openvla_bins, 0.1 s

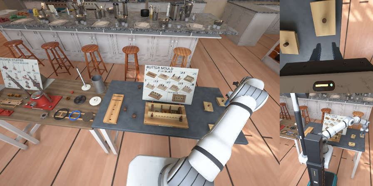R 700 89 878, 0 69 72, 100 6 -6, 30. Base. Camera 1563, 0 -69 -72

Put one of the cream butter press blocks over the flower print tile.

128 128 128 128 128 128 69 129 128 128
